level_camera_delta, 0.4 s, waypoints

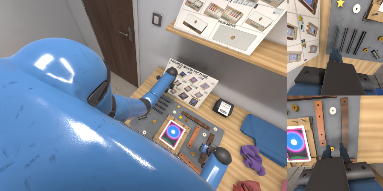R 394 808 68, 14 97 19, 86 -3 -50, 30. L 188 787 511, 0 100 0, -60 0 -80, 1. Base. Camera 932, 0 86 51, 100 0 0

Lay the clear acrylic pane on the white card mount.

L504451483494489496499 B500500500
